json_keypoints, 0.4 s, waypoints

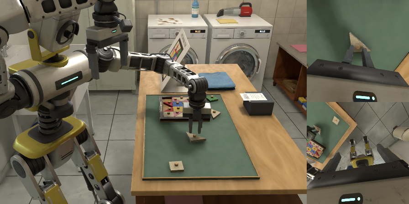R 340 -33 438, 0 0 -100, 0 -100 0, 110. L 440 342 54, 0 0 -100, 86 51 0, 25. Base. Camera 876 -600 743, -50 72 -48, 83 56 -1
{"right": {"points": [339.9, -33.2, 558.2, 340.0, 32.0, 438.3, 339.9, -98.0, 438.0]}, "left": {"points": [440.2, 341.6, 174.4, 459.2, 353.2, 54.3, 420.2, 330.0, 54.5]}, "base": [0.0, 0.0, 0.000]}

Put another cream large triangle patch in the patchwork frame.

{"left": {"points": [440.1, 341.5, 156.1, 459.1, 353.0, 36.0, 420.1, 329.8, 36.2]}, "base": [-0.2, 0.0, 0.000]}
